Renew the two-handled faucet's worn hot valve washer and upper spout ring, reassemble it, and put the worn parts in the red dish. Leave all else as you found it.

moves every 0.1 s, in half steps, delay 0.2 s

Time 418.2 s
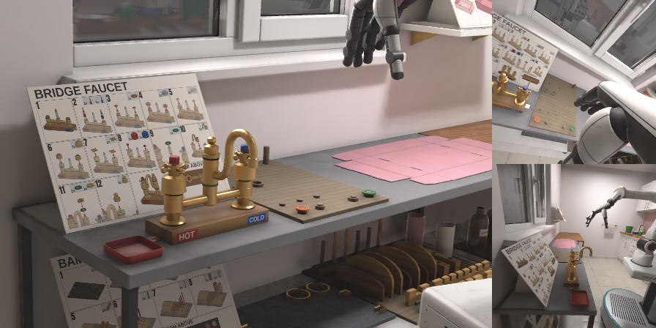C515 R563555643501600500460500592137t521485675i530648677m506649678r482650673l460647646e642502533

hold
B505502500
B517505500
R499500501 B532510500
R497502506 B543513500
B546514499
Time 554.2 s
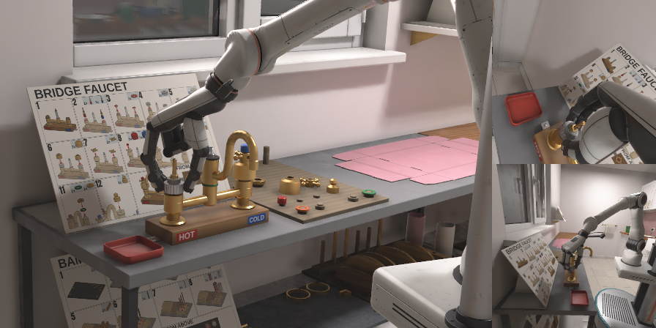C515 R470614630501600501402500517030t521539676i534592679m509588678r486560580l469559572e585505584

R503494494496448501500
R503494494497442500500
R503494494497438500500
R506494495497434500500
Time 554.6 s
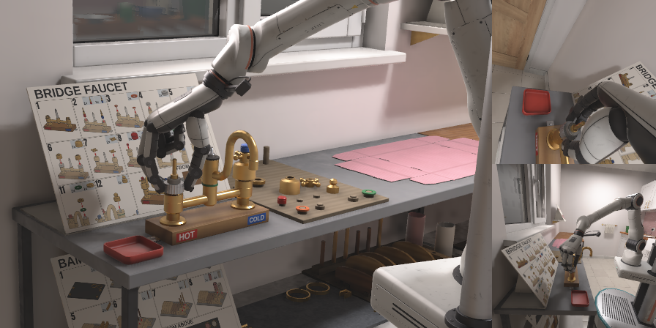C515 R469614630500600501402501480030t521539676i534592679m509588678r486560580l469559572e580508589

R506494495497434500500
R504494496496434498500
R504494496496436498500
R506494497496434498500
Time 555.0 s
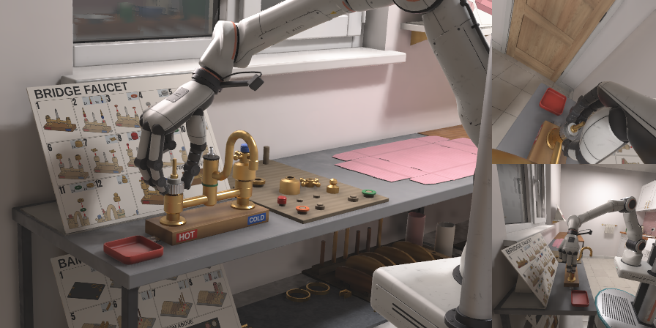C515 R469614630499600502424501436030t520539676i534592679m509588678r486560580l469559572e571516598

R506494497497434497500t504510498i499489497r500501499
R506494497497434497500
R506494497499438499500
R506494497500448497500
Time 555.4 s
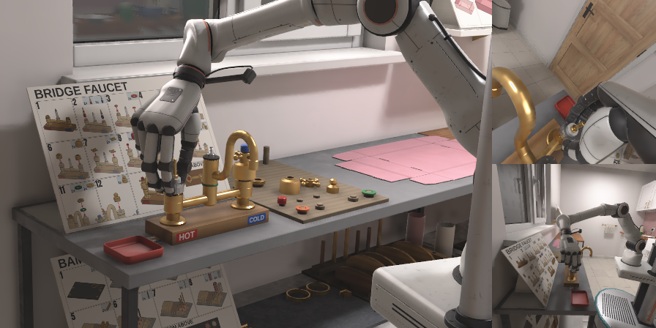C515 R468614629499600501458500409030t520539676i534591678m509588678r486561579l469559572e563524603

R507494499499460496500
R506494500499476496500
hold
hold
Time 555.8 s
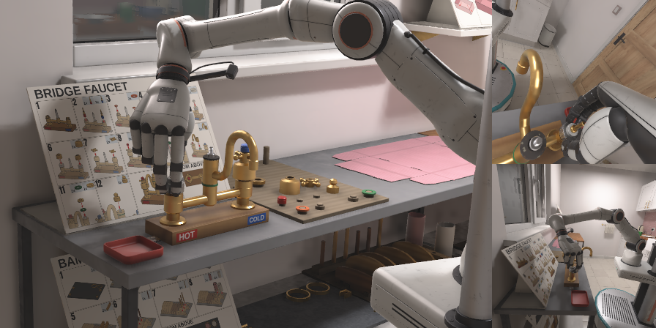C515 R468614629499600500492500400030t521538676i534591678m509587678r486561579l469559572e553535607

R503498500500500500500
hold
hold
hold
R501498499
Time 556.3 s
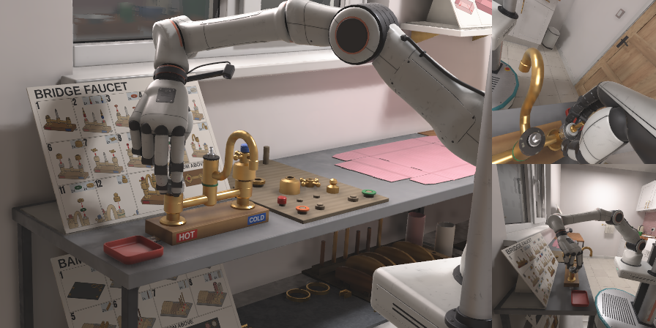C515 R468614629499600500494500400030t521538677i534591678m509587678r486561579l469559572e552537607

hold
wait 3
R507496502t502506499i499495499m500498499
R510494502501504499500t499500500i500499500m500500501
R508494503500516497500t500499500i500501500m500501500
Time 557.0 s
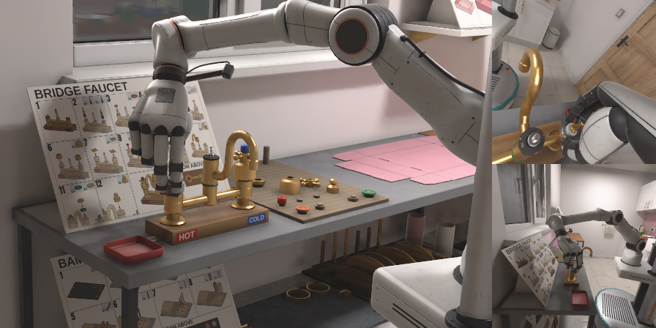C515 R468614629499600500494500400030t522538677i534591678m509586678r486561579l469559572e552537607

R507494502499530499500t501498500i500501500m500501500
R507496502500546500500t501498500i500502500m500501499
R506496500501560501500t500497500i500503500m500501499r501500500l499500500
R504496502500566503500t500497500i500506500m500508499r501498505l500498505
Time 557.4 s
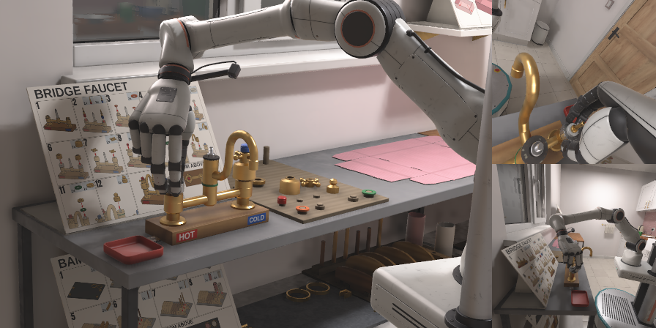C515 R469614629501600500473500404035t522536677i535593679m509591679r486561579l469559572e556531606

R504496502500566503500t500499500i499504499m500508499r500498505l500498504
R503496500500566503500t500501500r499498510l502498508
R504494499503566503500m500501500r499498507l501499505
R504494499503566503500r499500505l500500504
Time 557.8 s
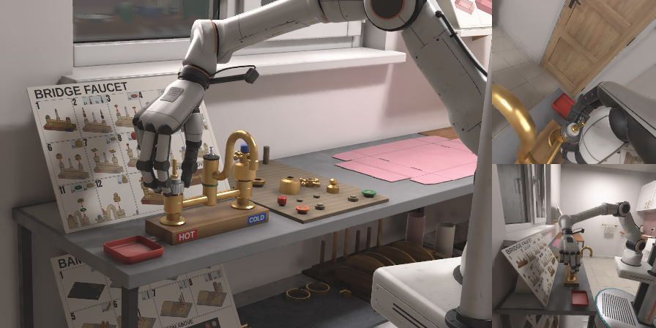C515 R469614629502600499431500428044t521534677i534598678m509599678r486558586l469557577e568519600

R504494499501566504500r500500503l500500502
R504496499503564503500m500499500r500500503l501500502
R504496499503564503500l501500502
R503496497503560503500r500499502
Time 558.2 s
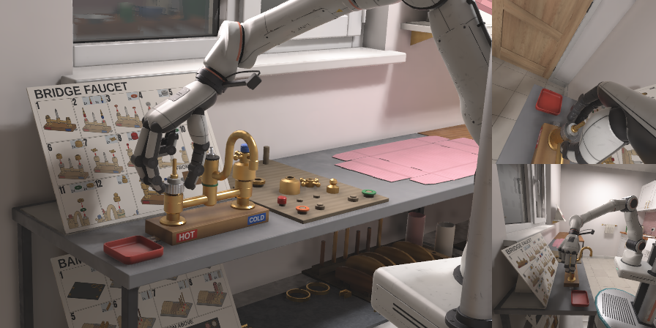C515 R470614630501600499405501470043t522535677i534598678m509598678r486558592l469556582e578510592

R504498499503556500500l500499502
R501498499503550500500
R501496499503542500500
R503496497503538500500
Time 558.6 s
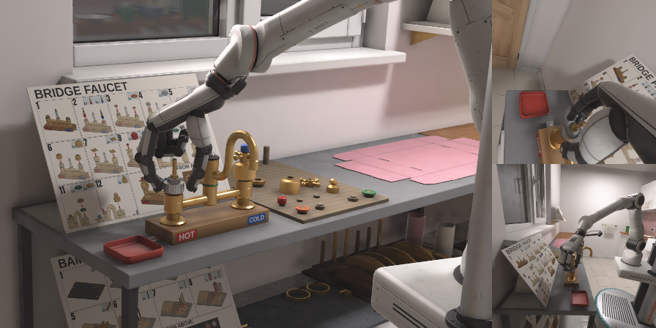C515 R470614630501600499401501512042t522535677i534598678m509598678r486557594l469556584e584506585

R503496497503536500500
R501496499501536501500l501500500
R501498499501534501500
R501498499503534500500
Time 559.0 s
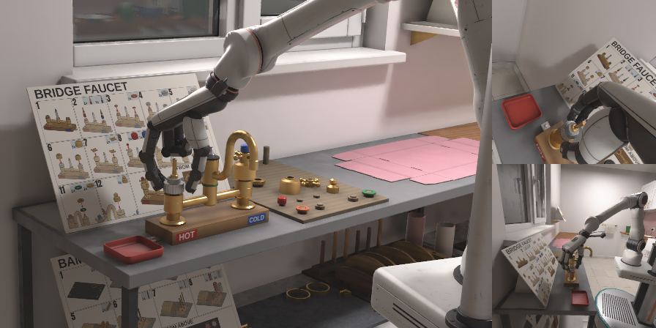C515 R470614629500600499408501539042t522535677i534598678m509598678r486557594l470555585e586505581

R501498499501534499500
R501498499501538499500
R501498499501540499500
R501498499503542500500
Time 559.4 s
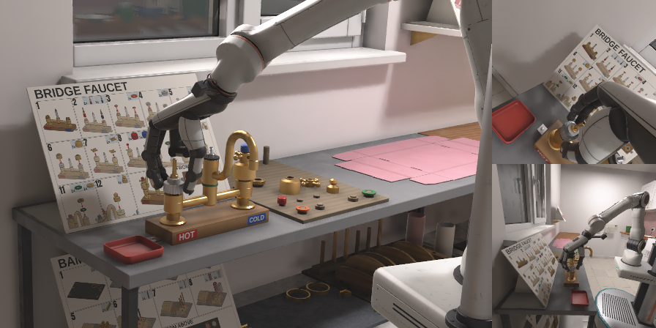C515 R470614629500600498419501558042t522535677i534598678m509598678r486557594l470555585e586504580

R503498500501552499500
R501498499501562499500
R500498497503566497500
R501498499503564497500
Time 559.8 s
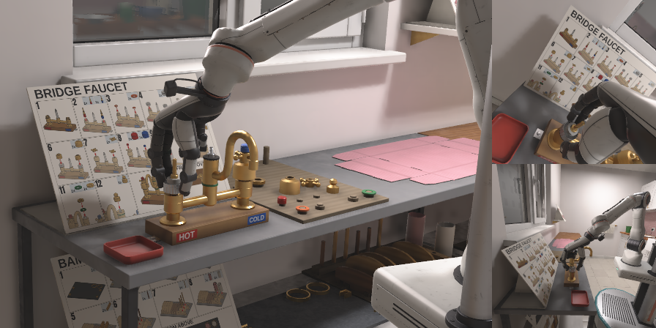C515 R470614629499600498451501587042t522535677i534598678m509598678r486557594l470555585e581506577

R501498499501564499500
R501500499501564499500
R500500497500566497500
R503500497500564497500
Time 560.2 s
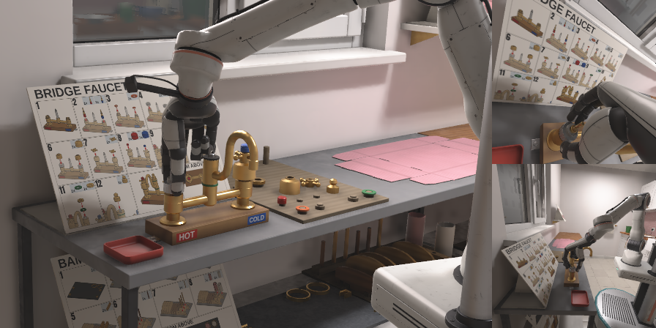C515 R470613629499600500497500600042t522535677i534598678m509598678r486557594l470555585e571511577

R503500497500554497500
R503502497500540497500
R501500499500522497500
hold
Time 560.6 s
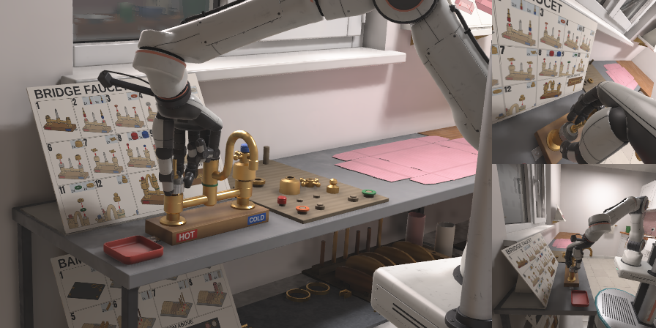C515 R470613629499600500537500593042t522535677i534598678m509598678r486557594l470555585e560518578

hold
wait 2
R503498500
R503498503
hold
